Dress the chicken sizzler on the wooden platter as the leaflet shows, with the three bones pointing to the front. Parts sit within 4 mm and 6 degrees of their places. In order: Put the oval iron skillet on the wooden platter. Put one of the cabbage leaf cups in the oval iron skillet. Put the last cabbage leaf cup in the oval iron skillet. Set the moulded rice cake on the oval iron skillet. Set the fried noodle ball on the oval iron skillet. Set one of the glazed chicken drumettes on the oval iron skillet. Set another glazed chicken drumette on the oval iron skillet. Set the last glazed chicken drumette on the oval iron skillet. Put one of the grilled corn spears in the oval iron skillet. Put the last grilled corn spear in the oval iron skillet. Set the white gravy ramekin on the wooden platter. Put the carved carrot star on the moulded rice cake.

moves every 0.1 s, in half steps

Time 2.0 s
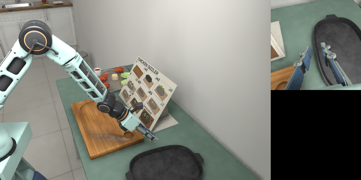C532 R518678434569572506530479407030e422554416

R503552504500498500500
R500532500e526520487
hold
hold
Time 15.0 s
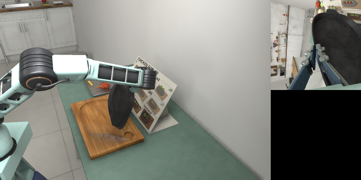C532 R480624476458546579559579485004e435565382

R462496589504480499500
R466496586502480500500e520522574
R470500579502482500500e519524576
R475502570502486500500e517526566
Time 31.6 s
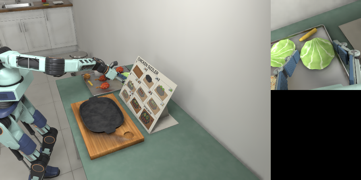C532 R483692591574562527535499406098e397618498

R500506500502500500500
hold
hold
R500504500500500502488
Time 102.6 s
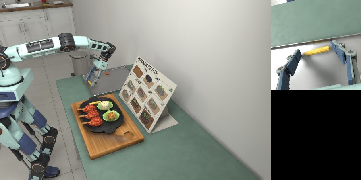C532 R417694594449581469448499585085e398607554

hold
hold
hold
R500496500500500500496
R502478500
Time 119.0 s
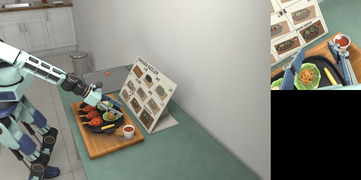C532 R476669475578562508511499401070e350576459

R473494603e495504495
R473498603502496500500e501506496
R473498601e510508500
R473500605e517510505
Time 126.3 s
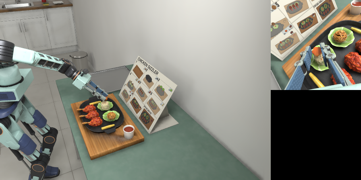C532 R451675515577562486483499402027e360584461

R501514485
hold
hold
hold
R498508502
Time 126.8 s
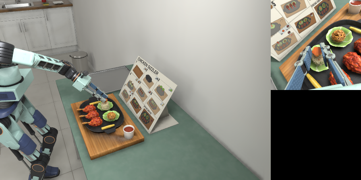C532 R451676514577562486482499402027e360585460

R496516503
R498516502
R498512500
R498508500
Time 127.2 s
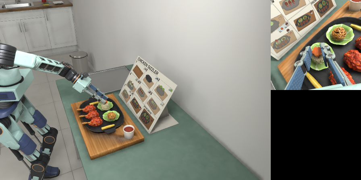C532 R451679514577562486482499402027e361588460

hold
hold
hold
R500500498500500500514
hold
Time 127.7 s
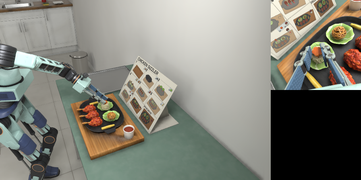C532 R451680514577562486482499402027e361588460

R500500500
hold
hold
hold
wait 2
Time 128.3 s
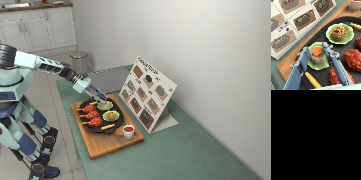C532 R451680514577562486482499402041e361588460

R490476502
R480448502e470454504
R474426503e456438506
R472416503e446424514
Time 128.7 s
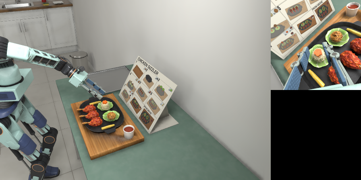C532 R447670514577562486482499402041e355579461

R473410505e437418520
R472406503e428418526
R474406503e422422529
R478404500e417428532
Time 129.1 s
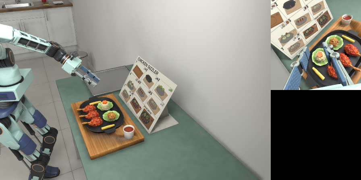C532 R440647515577562486482499402041e340561466

R480410500
R484418501502500498500
R488434500
R492454500
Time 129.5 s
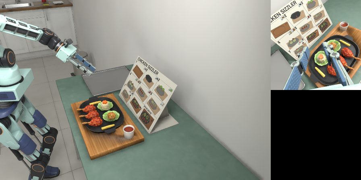C532 R436631515577562486482500402041e323551472

R496476501
R500492500
hold
hold
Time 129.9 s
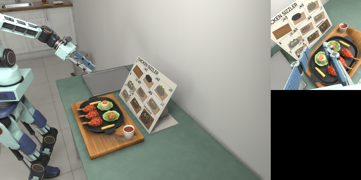C532 R436630515577562486482500402041e321550473

hold
hold
hold
hold
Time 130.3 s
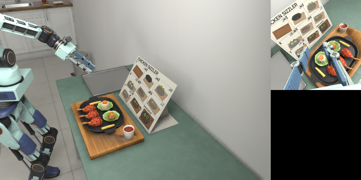C532 R436630515577562486482500402041e321550473

hold
hold
hold
hold
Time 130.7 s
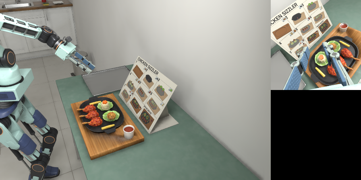C532 R436630515577562486482500402041e321550473

done
